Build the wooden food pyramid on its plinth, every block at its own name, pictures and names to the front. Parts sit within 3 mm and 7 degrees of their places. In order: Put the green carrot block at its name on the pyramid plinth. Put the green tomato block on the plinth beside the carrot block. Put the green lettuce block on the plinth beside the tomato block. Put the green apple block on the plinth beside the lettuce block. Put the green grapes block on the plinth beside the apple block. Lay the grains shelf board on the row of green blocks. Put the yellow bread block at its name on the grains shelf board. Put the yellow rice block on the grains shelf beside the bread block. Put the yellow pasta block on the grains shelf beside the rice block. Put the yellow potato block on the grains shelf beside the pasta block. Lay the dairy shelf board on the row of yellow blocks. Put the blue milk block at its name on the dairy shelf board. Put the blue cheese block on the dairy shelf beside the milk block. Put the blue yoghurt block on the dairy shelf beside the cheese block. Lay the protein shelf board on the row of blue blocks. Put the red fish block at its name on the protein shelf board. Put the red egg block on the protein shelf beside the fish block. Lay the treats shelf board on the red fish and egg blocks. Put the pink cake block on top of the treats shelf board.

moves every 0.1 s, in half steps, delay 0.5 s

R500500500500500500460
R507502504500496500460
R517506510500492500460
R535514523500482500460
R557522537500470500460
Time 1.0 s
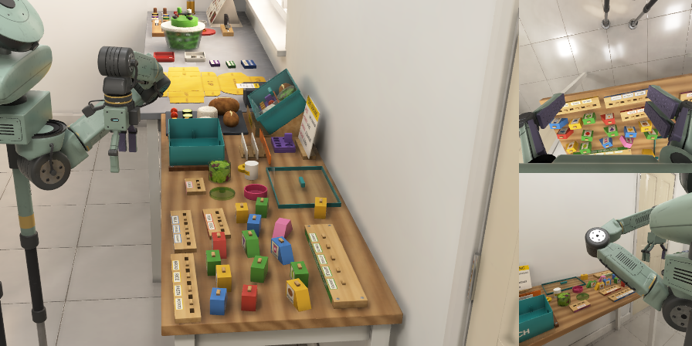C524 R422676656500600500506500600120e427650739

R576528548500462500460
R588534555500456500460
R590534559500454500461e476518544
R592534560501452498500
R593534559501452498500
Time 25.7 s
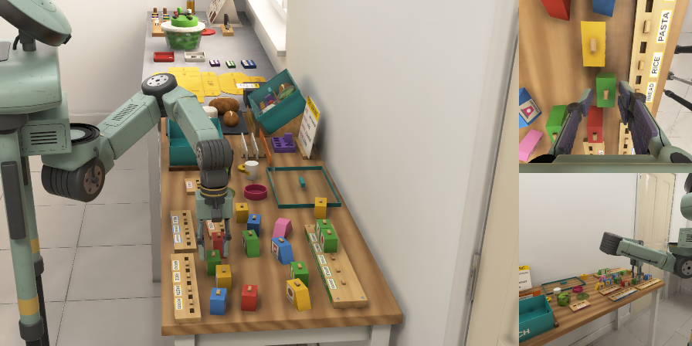C524 R478723634500600500401500485043e439652715

hold
R500500500500500500460
R500500500500500500460
R500500500500500500460
R500500500500500500464
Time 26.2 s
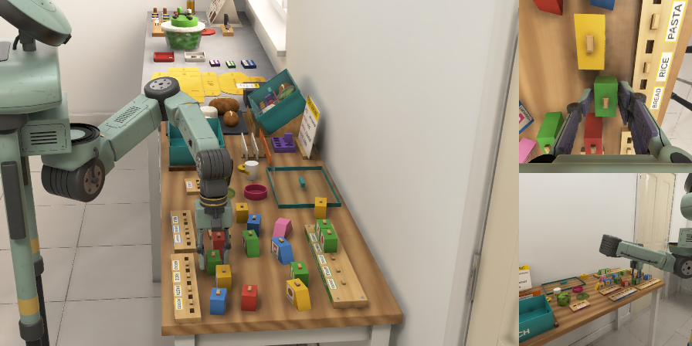C524 R478728634500600500401500485043e441655715

hold
hold
hold
hold
hold
hold
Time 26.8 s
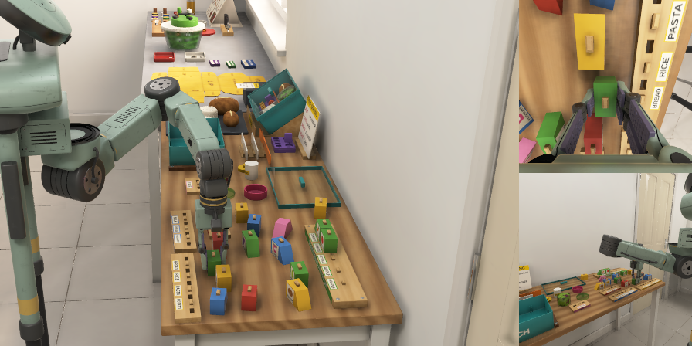C524 R478728634500600500401500485031e441655715

R500486500
R500470500
R500444500
R503424502
R517414503
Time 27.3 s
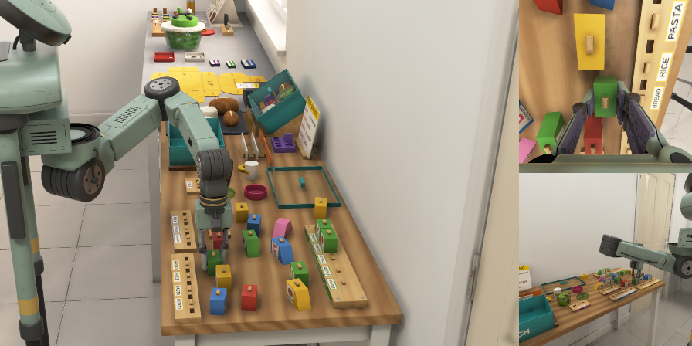C524 R478728634500600500401500485031e441655715

R537420504
R569448506
R595472508
R609490510
R610498511
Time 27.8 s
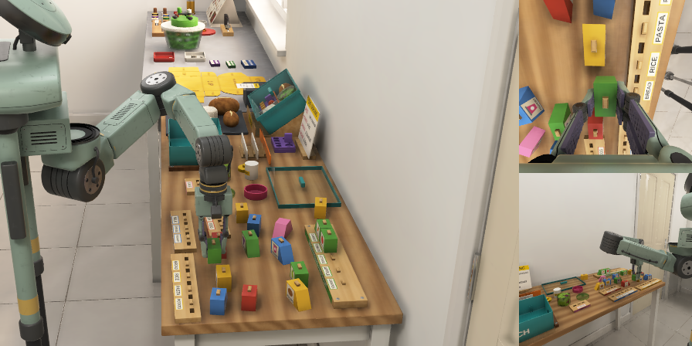C524 R478717634500600500401500485031e438650715

R611502513501502498500
R612502512
R610502511
R610502511
R614502513
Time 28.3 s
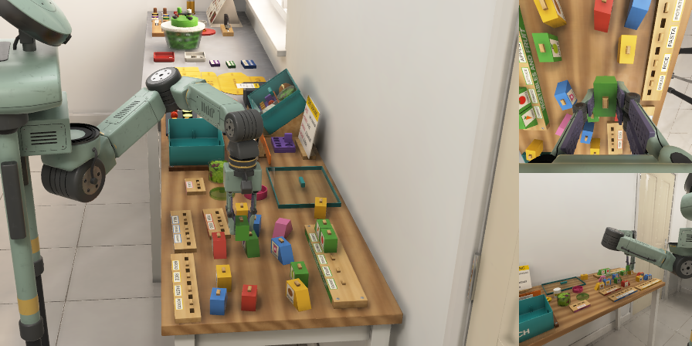C524 R497705636499600499401499485031e445647710

R611504513
R603508511502502497500
R588516509
R560522506
R531524502
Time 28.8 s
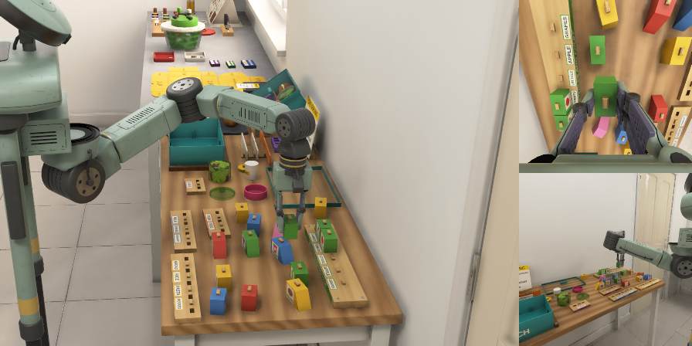C524 R526705639499600500401499486031e459651699

R511516502
hold
hold
hold
R500510500
